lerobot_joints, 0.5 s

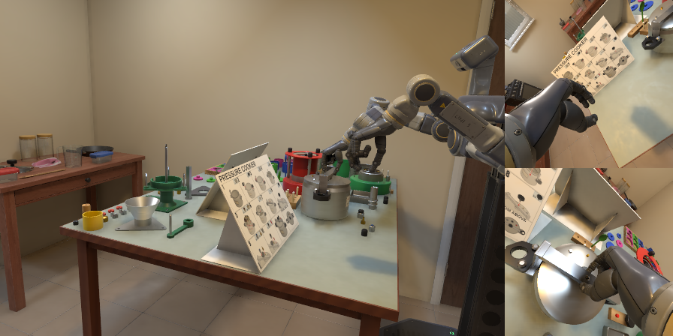R joints 11 103 -100 91 66 -78 91, 520 13 187, -1 0 -100, 100 -10 -1, 11, tips 16 28 124, 15 64 125, 7 45 62, -10 43 56, -22 42 51. L joints 99 87 -56 90 100 -88 -19, 379 494 313, 0 0 -100, -98 21 0, 21, tips 15 -29 124, 24 -65 125, 6 -65 126, -10 -40 66, -22 -39 60. Torso joints 560. Base. Camera 369 1457 493, 32 -92 -21, -94 -33 4
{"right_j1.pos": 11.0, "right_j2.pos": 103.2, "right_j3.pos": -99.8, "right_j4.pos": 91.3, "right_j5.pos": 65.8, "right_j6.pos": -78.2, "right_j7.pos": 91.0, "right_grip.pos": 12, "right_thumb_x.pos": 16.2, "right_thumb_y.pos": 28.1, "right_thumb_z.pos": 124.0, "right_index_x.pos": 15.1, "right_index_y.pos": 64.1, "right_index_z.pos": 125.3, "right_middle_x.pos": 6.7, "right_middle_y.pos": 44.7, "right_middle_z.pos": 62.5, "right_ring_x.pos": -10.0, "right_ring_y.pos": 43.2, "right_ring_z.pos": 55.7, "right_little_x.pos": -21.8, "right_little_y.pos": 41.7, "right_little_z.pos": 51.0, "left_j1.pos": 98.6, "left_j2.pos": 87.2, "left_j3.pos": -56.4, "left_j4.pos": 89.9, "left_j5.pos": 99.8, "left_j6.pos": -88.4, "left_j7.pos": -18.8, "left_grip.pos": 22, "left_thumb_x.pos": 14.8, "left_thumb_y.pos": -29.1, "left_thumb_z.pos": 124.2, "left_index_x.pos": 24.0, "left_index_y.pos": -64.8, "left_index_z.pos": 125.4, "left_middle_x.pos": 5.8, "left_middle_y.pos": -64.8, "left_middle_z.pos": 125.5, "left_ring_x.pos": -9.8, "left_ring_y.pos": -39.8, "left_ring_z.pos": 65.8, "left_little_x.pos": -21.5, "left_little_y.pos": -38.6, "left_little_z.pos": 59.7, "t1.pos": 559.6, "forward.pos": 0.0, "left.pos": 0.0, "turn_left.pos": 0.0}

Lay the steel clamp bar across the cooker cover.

{"right_j1.pos": 12.5, "right_j2.pos": 102.4, "right_j3.pos": -99.2, "right_j4.pos": 89.7, "right_j5.pos": 65.7, "right_j6.pos": -74.2, "right_j7.pos": 83.4, "right_grip.pos": 0, "right_thumb_x.pos": 20.1, "right_thumb_y.pos": 61.8, "right_thumb_z.pos": 109.1, "right_index_x.pos": 22.2, "right_index_y.pos": 30.7, "right_index_z.pos": 109.7, "right_middle_x.pos": 6.7, "right_middle_y.pos": 44.7, "right_middle_z.pos": 62.4, "right_ring_x.pos": -10.1, "right_ring_y.pos": 43.5, "right_ring_z.pos": 55.5, "right_little_x.pos": -21.3, "right_little_y.pos": 41.3, "right_little_z.pos": 51.6, "left_j1.pos": 98.6, "left_j2.pos": 87.2, "left_j3.pos": -56.4, "left_j4.pos": 89.9, "left_j5.pos": 99.8, "left_j6.pos": -88.4, "left_j7.pos": -18.8, "left_grip.pos": 22, "left_thumb_x.pos": 14.7, "left_thumb_y.pos": -29.2, "left_thumb_z.pos": 124.3, "left_index_x.pos": 24.0, "left_index_y.pos": -64.8, "left_index_z.pos": 125.4, "left_middle_x.pos": 5.8, "left_middle_y.pos": -64.7, "left_middle_z.pos": 125.6, "left_ring_x.pos": -9.9, "left_ring_y.pos": -40.3, "left_ring_z.pos": 65.5, "left_little_x.pos": -21.1, "left_little_y.pos": -39.1, "left_little_z.pos": 59.4, "t1.pos": 559.7, "forward.pos": 0.0, "left.pos": 0.0, "turn_left.pos": 0.0}
